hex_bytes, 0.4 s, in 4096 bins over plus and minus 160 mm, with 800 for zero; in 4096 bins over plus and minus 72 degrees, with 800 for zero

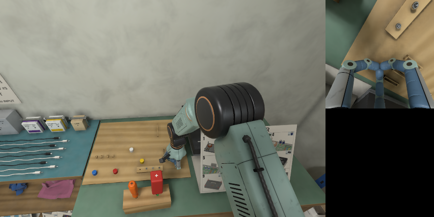R 64 742 432, 1 100 0, -20 0 98, 3, tips 0 -9 132, 8 5 132, -8 4 132. Base. Camera 762, 0 66 75, 100 0 0

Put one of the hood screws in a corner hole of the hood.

7FE802769800800800FFF800800800800800800800800800800800800
